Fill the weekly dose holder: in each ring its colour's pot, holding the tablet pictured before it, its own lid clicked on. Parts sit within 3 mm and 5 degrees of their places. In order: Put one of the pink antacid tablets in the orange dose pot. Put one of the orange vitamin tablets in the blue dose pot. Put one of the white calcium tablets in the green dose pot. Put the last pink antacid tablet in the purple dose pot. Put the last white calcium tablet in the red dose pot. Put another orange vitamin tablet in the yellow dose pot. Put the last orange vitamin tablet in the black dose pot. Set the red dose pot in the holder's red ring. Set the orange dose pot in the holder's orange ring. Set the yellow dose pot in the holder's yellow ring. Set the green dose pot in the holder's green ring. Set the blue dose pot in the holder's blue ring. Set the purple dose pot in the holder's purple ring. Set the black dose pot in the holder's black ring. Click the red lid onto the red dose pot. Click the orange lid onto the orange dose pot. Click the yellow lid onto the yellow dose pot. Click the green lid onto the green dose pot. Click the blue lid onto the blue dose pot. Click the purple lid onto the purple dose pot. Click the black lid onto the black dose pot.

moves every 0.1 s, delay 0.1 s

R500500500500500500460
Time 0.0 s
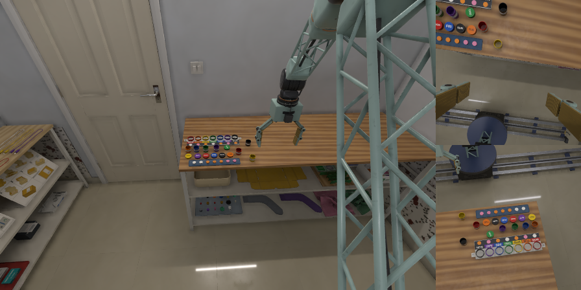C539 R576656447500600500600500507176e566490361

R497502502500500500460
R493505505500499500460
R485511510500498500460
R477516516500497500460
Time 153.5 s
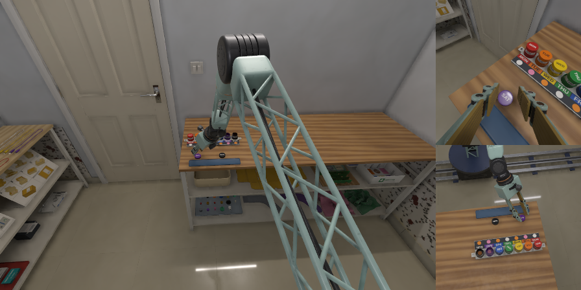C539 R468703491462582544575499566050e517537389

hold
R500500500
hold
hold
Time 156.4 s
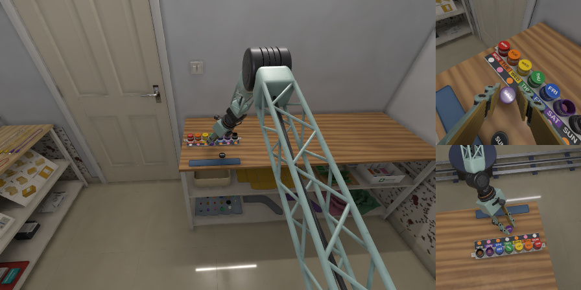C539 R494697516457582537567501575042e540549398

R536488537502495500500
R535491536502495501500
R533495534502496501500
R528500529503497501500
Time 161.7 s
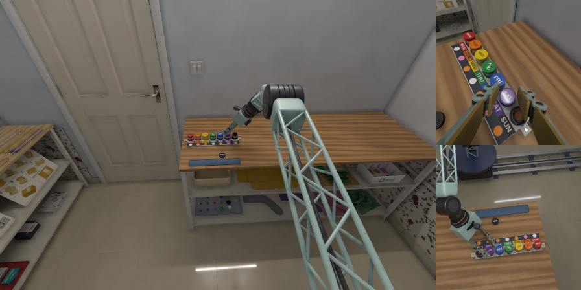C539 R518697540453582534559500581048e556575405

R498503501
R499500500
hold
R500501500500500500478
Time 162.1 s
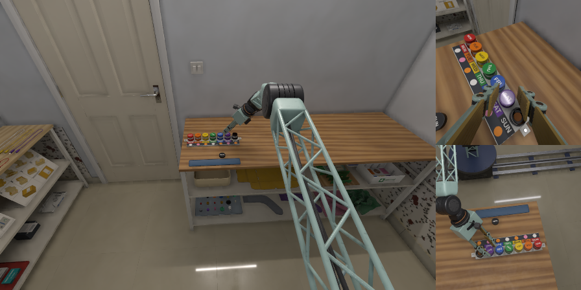C539 R518696540454582534559500581048e555575405

hold
R500500500
hold
hold
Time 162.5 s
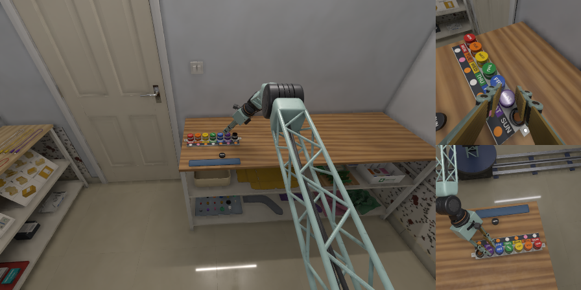C539 R518696540454582534559500581026e555575405

hold
R500501500
R500506500
R500512500
R500514500
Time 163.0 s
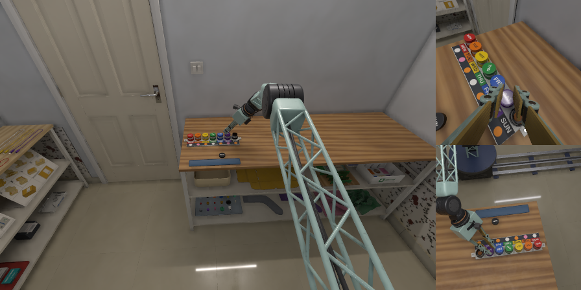C539 R518698540454582534559500581026e555577405

R500516499
R500520500
R500522499
R499516500
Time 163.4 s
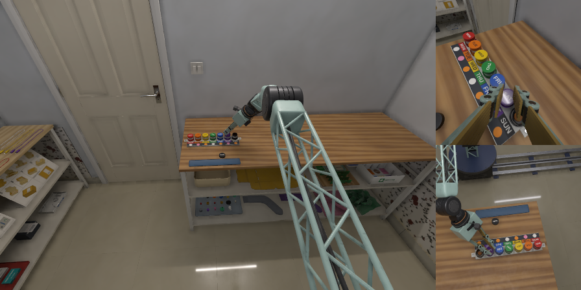C539 R518699541453581535559500581026e556578406

R499509500
R499501499
R499493499
R499492500
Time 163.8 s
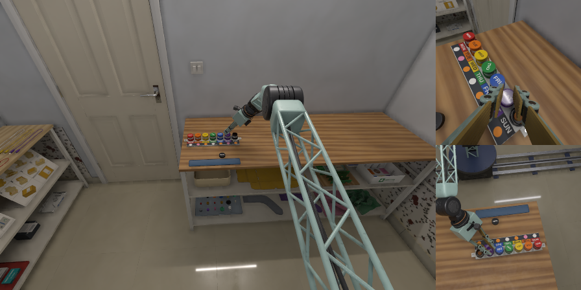C539 R518698540453582534559500581026e555576405

hold
hold
hold
R500494498
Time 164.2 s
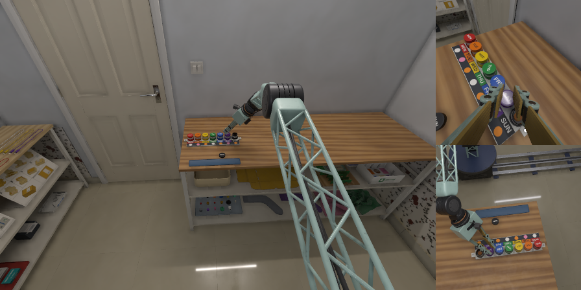C539 R518696540454582534559500581026e555575405

R499491493500500500524
R496492481500501500500
R493497469499502500500
R491503459499504500500
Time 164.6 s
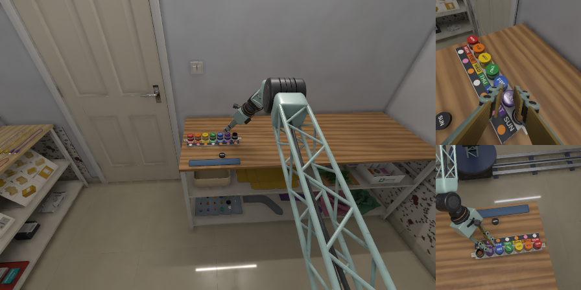C539 R517694534454581535560500580039e554562402

R490506454499505499500
R489510451499505499500
R488511451498504499500
R489512453497504500500
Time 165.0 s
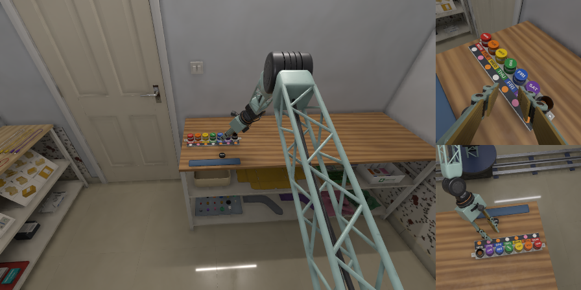C539 R513697514457581540567499574050e550544396

R490512456497505500500
R491512463
R492510472498500499500
R495509482
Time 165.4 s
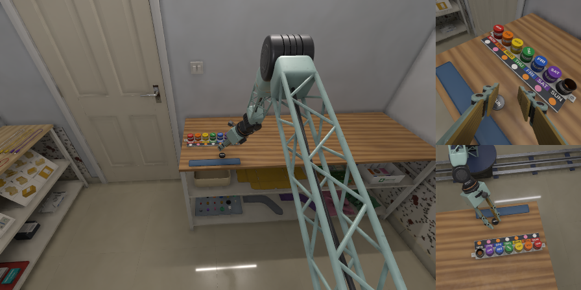C539 R509702497460581542571499570050e546536393

R497507490
R498504496
hold
hold
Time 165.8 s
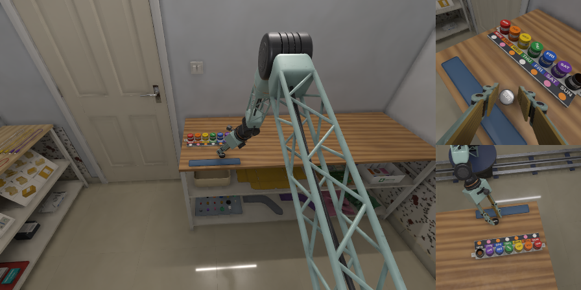C539 R508704493460582541571499570050e545536393

hold
R500505500
R500509500
R500511500
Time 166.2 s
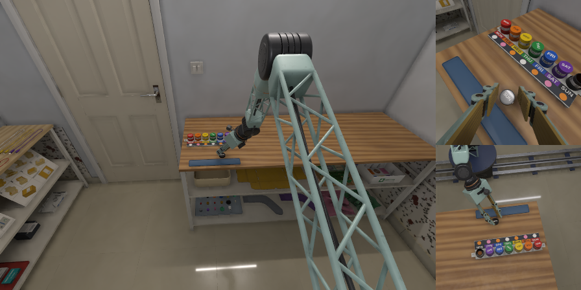C539 R508705493460582540571500571050e545538394

R500510500
R500508501
R500505501
hold
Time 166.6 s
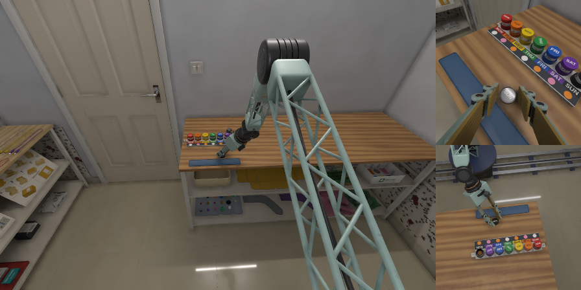C539 R508709493460582540571500571050e545541395

hold
hold
R500500500500500500482
hold
hold
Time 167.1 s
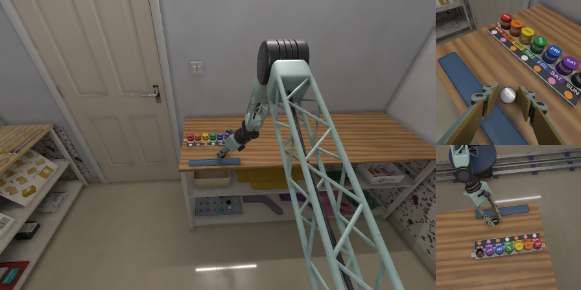C539 R508710493460582541571500571046e545541395

hold
hold
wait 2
R501496501
R502490504
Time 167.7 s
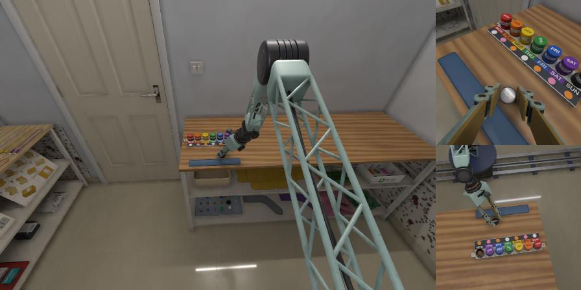C539 R508709493460582541571500571042e545540395

R507485513
R512483524
R516483534500497501500
R519484540501495501500
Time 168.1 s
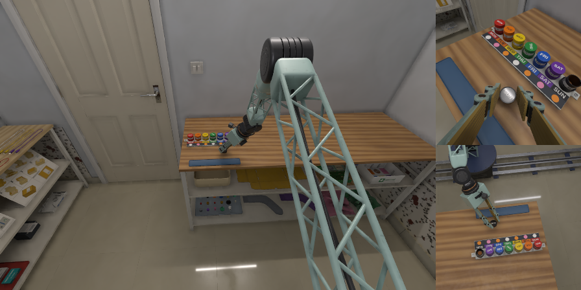C539 R513702503459582539570500572042e549541395

R522486543501495501500
R522488543502496501500
R521488544502496501500
R520489544503496501500
